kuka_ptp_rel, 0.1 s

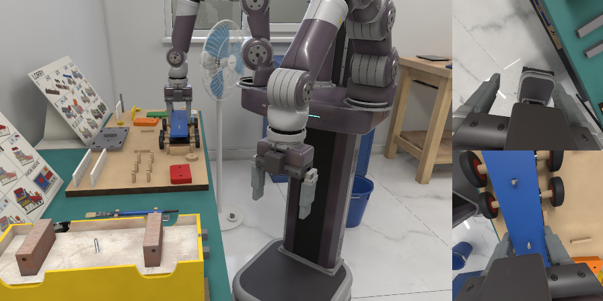R joints 53 5 44 114 0 16 -98, 221 -404 91, 0 0 -100, 70 -72 0, 56. L joints -1 40 13 83 0 44 1, 524 184 125, 0 0 -100, 0 -100 0, 94. Torso joints 707. Base. Camera 1049 458 483, -72 -57 -40, -62 79 1

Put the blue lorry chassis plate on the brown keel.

R: PTP_REL {A1 0.08, A2 0.73, A3 0.59, A4 -0.34, A5 0.05, A6 -0.98, A7 -0.13}
R: GRIP(46.9)
